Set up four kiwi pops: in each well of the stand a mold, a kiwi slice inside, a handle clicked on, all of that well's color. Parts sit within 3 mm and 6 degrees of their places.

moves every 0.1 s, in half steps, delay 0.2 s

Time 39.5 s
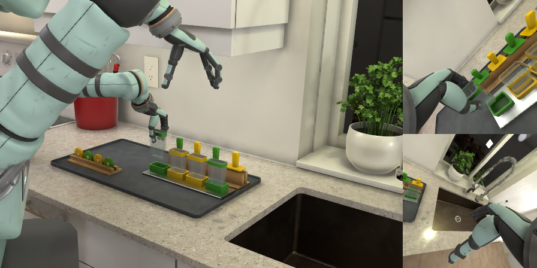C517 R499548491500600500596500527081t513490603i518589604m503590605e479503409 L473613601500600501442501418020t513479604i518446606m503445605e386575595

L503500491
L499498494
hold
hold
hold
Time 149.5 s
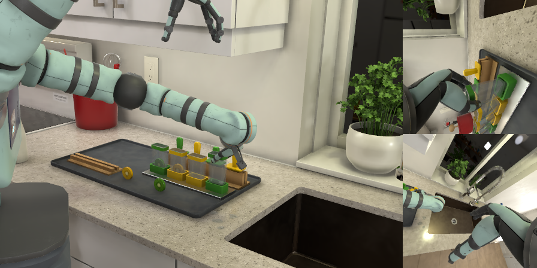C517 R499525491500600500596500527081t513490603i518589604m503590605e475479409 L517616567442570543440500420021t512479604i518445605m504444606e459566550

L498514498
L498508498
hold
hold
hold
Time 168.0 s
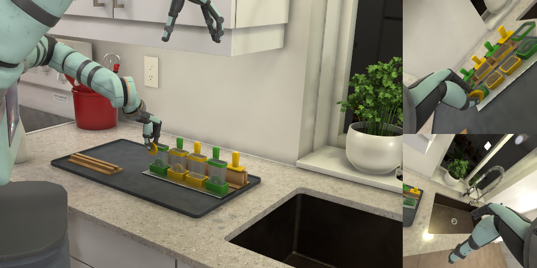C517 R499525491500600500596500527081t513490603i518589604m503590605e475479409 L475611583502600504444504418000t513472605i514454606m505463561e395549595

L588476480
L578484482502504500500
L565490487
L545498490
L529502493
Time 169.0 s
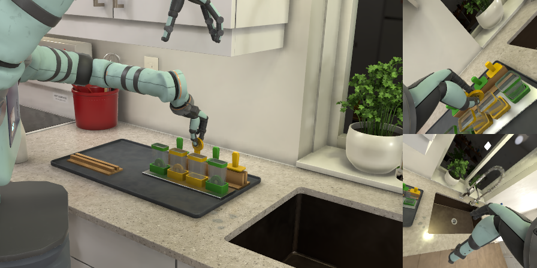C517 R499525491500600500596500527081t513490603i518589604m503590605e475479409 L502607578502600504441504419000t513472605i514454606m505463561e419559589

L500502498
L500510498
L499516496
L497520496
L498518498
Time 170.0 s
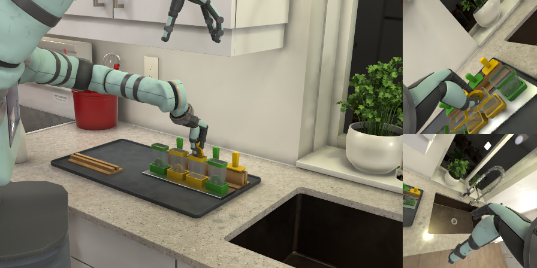C517 R499525491500600500596500527081t513490603i518589604m503590605e475479409 L502613578503600503440504420000t513472605i514454606m505463561e419563588

hold
Li500501500
Lt500499500i500501500
Lt500501500i500499500
Lt500502500i500498500
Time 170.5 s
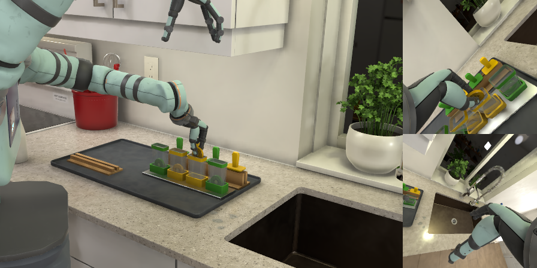C517 R499525491500600500596500527081t513490603i518589604m503590605e475479409 L502613578503600503440504420000t513472605i513454606m505463561e419563588

Li500498500
hold
Li499497500
hold
hold
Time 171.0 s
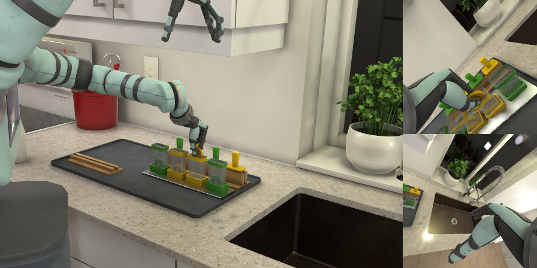C517 R499525491500600500596500527081t513490603i518589604m503590605e475479409 L502613578503600503440504420002t513474605i514455606m505463561e419563588

hold
hold
Li499496500
hold
hold
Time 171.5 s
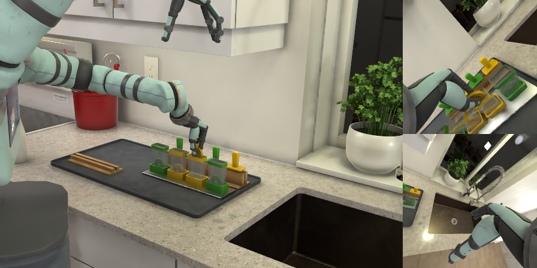C517 R499525491500600500596500527081t513490603i518589604m503590605e475479409 L502613578503600503440504420002t513474605i514456606m505463561e419563588

hold
hold
hold
hold
hold
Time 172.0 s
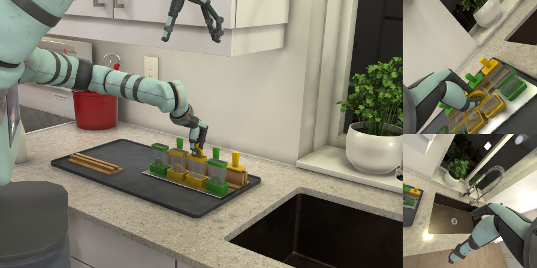C517 R499525491500600500596500527081t513490603i518589604m503590605e475479409 L502613578503600503440504420002t513474605i514455606m505463561e419563588

hold
hold
hold
hold
hold
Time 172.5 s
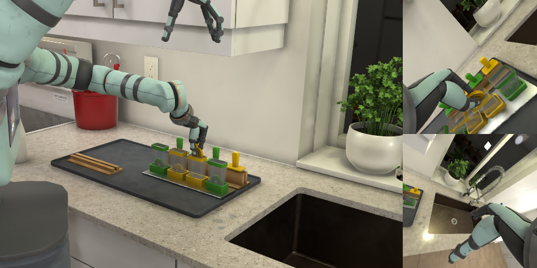C517 R499525491500600500596500527081t513490603i518589604m503590605e475479409 L502613578503600503440504420002t513474605i514455606m505463561e419563588

hold
hold
Li500497500
Li500497500
hold
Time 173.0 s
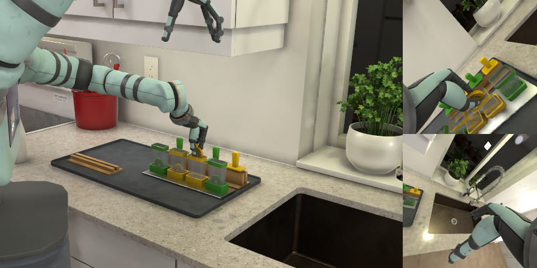C517 R499525491500600500596500527081t513490603i518589604m503590605e475479409 L502613578503600503440504420002t513474605i514455606m505463561e419563588

hold
L500496500i499497500
L500496502
hold
Li499496500
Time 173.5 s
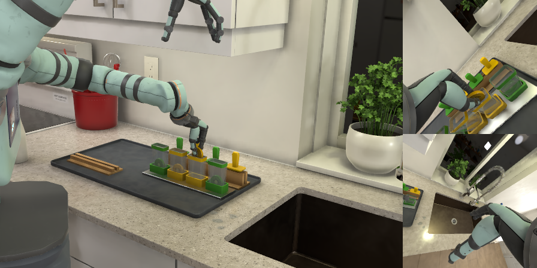C517 R499525491500600500596500527081t513490603i518589604m503590605e475479409 L503613578503600503440504420002t513474605i514456606m505463561e419563588

Li499495500
Li499494499
Li499496500
Lt500499500i499496499m500500501
Lt500497500i500498500
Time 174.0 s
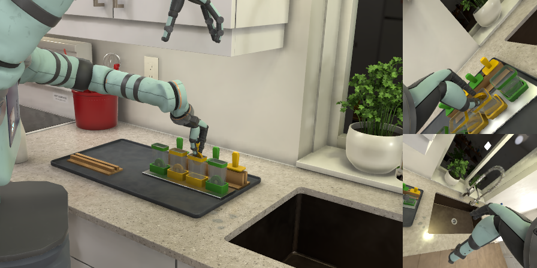C517 R499525491500600500596500527081t513490603i518589604m503590605e475479409 L503613578503600503440504420003t513474605i513453606m505463561e419563588

Lt500497500m500500501
Lm500500501
hold
Lt500504500i499496500
hold
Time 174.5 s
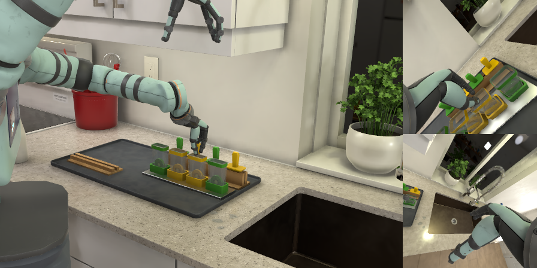C517 R499525491500600500596500527081t513490603i518589604m503590605e475479409 L503613578503600503440504420001t513471605i513450606m505463562e419563588

Lt500504500
Li500498500
hold
hold
hold
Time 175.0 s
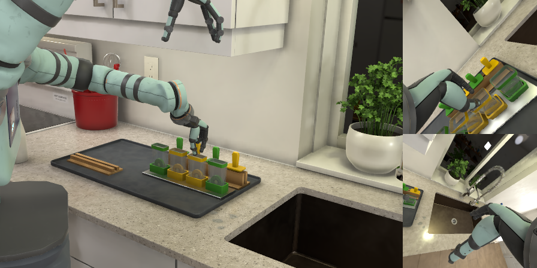C517 R499525491500600500596500527081t513490603i518589604m503590605e475479409 L503613578503600503440504420008t513475605i513446606m505463562e419563588

Lt500503500i500497500
Lt500508500i500492500
hold
hold
hold
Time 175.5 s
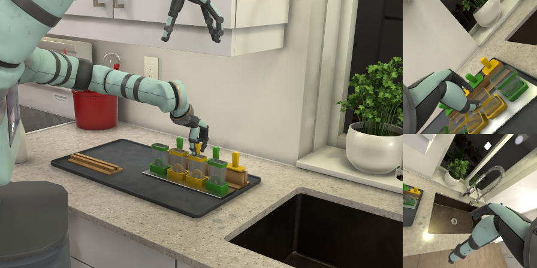C517 R499525491500600500596500527081t513490603i518589604m503590605e475479409 L503613578503600503440504420017t512481605i513440606m505463562e419563588

hold
hold
hold
hold
L498494498
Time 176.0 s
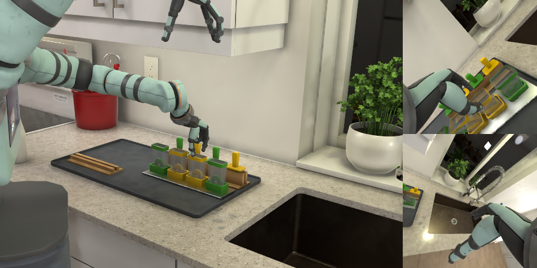C517 R499525491500600500596500527081t513490603i518589604m503590605e475479409 L503613578503600503440504420020t512483605i513438606m505463562e419563588

L498490498
L501480504
L506472513
L514474536498498502500
L520482555496500503500
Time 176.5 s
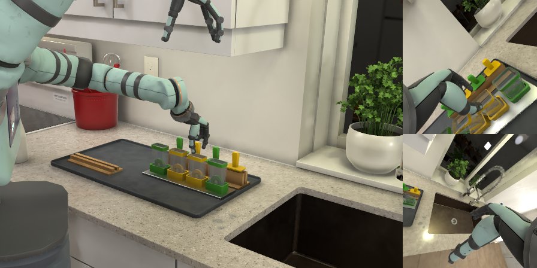C517 R499525491500600500596500527081t513490603i518589604m503590605e475479409 L503610580503600503440504420020t512483605i513438606m505463562e419561588

L523490563496500503500
L523492559498500502500
L516492544498500500500
L509494529
L504494513
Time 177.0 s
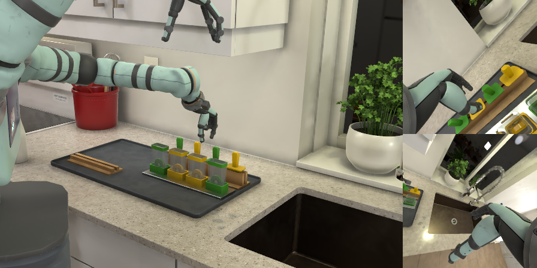C517 R499525491500600500596500527081t513490603i518589604m503590605e475479409 L509608596500600500441500420020t512483605i513438606m505463562e421559588

L500494502
hold
L500496498
L500496498500500502500
hold
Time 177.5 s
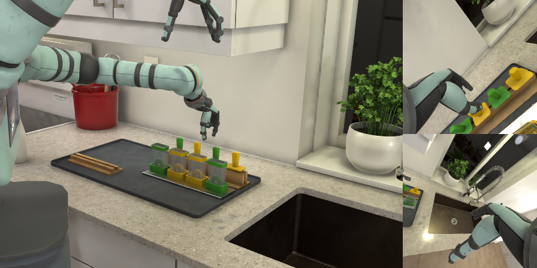C517 R499525491500600500596500527081t513490603i518589604m503590605e475479409 L510608598500600500441500420020t512483605i513438606m505463562e421559588

hold
hold
L505498491
L510500488
L516500485
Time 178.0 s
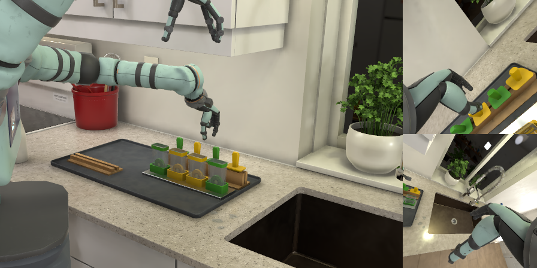C517 R499525491500600500596500527081t513490603i518589604m503590605e475479409 L511608598500600500441500420020t512483605i513438606m505463562e422559588

L517500483
L515500483
L510500488
L506498491
hold
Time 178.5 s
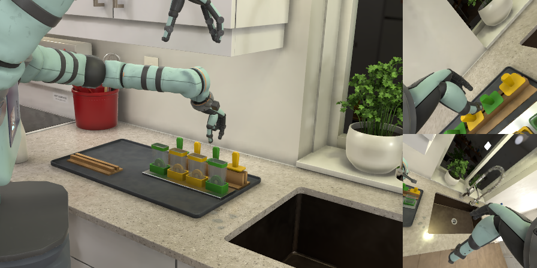C517 R499525491500600500596500527081t513490603i518589604m503590605e475479409 L515609594499600500441499420020t512483605i513438606m505463562e427561585

hold
hold
hold
L498510498500498498500t500494500i500506500
L498522498
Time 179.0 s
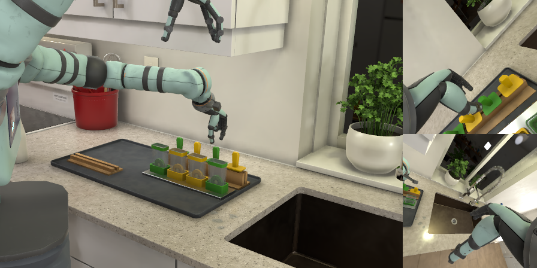C517 R499525491500600500596500527081t513490603i518589604m503590605e475479409 L516609594500600500441500420020t512483605i513438606m505463562e427561585

L499530496502500500500t500494500i500506500
L499536496t500495500i500506500
L498532498t500496500i500506500
L498524498t500495500i500506500
L497514496t500495500i501507500
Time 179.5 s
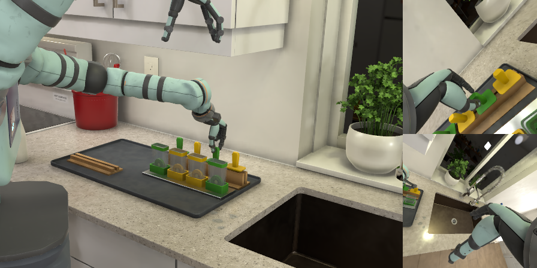C517 R499525491500600500596500527081t513490603i518589604m503590605e475479409 L516618594500600500441500419007t513475605i513447606m505463562e427565583

L497504496t500495500i501507500
Lt500498499i500504499
Lt501492497i501508496m500500499
Lt501487495i502512494m500500497
Lt502485495i503513494
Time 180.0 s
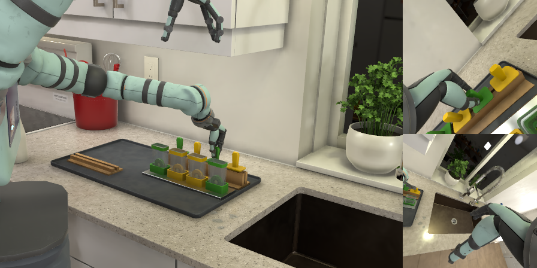C517 R499525491500600500596500527081t513490603i518589604m503590605e475479409 L516620594500600500441500419003t512473605i513452607m505463562e428566583

Lm500500497
Li502513495m500500497
L500494498
L500482498m500500497e503488506
L497466496
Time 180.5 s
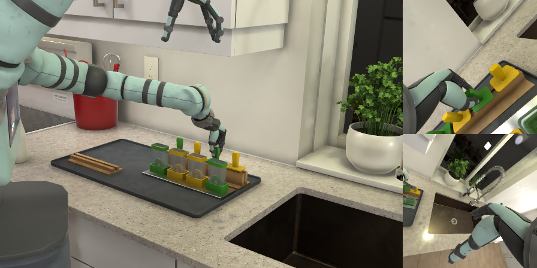C517 R499525491500600500596500527081t513490603i518589604m503590605e475479409 L516620594500600500441500419001t513472604i514452606m505463558e427566583

L497448496
L499434492m500500498
L499428470
L501426447
L502440429m500499498
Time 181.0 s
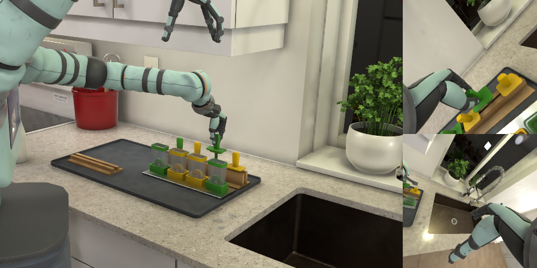C517 R499525491500600500596500527081t513490603i518589604m503590605e475479409 L516607591500600500441501419001t513472604i513452605m506463554e427560585

L501458416498502500500
L502474420
L500488433
L499500449
L500506467
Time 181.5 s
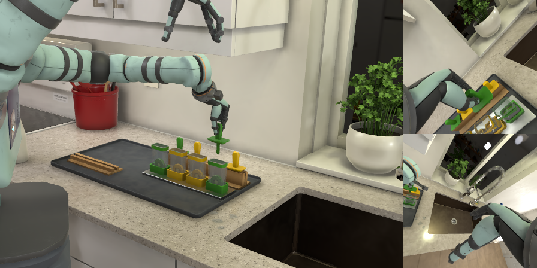C517 R499525491500600500596500527081t513490603i518589604m503590605e475479409 L516597573501600500440500420002t513472604i513452605m506462553e432557583

L499504482
hold
L497498496
hold
hold
